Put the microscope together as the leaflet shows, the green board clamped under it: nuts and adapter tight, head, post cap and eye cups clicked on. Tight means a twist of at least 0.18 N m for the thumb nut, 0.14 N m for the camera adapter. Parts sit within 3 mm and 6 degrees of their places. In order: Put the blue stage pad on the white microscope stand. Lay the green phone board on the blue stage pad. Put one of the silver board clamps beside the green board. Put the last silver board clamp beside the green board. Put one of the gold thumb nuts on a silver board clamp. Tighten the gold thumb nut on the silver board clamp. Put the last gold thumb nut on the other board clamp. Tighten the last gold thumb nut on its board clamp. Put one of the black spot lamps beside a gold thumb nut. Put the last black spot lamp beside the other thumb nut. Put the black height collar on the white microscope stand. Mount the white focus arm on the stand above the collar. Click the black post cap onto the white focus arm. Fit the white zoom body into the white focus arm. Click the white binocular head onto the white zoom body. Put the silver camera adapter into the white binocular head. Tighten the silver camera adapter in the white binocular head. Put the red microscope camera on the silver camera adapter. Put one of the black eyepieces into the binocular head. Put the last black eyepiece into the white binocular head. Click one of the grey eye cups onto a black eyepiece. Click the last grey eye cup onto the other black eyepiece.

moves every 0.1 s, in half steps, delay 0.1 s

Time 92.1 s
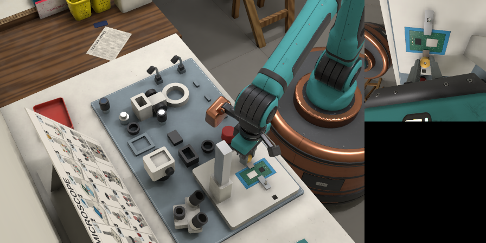C553 R541788429500600500428500430023

R502498502500610500500
R502498502500608500500
R502498502500592500500
R500498502500570500500
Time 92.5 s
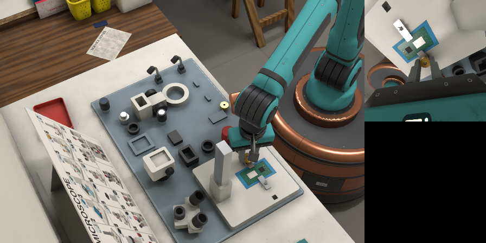C553 R541788428500600500401500490023

R500498502500540500500
R500498502500518500500
hold
hold
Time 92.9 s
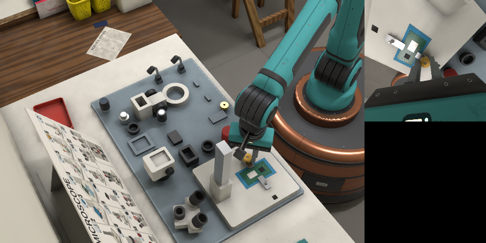C553 R541788428500600500402500522023

hold
R500498502500500500514
R500498502500500500510
hold
hold
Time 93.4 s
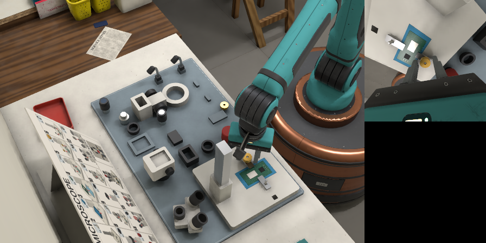C553 R541788428500600500402500522034

R502496502500486500500
R500496502500460500500
R500496502500432500500
R500496502500410500500
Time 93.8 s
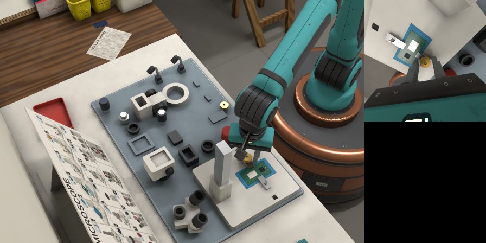C553 R541788428500600500401500514033

R500496502500396500500
R502496502498390500500
R500498502498390500500
R502498502500390500500
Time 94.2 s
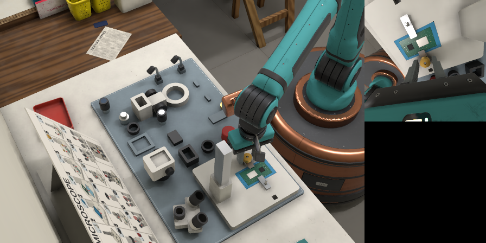C553 R541788428500600500410500456033

R500498502500390500500
R502498502500390500500
R502498502498390500500
R502498502498390500500
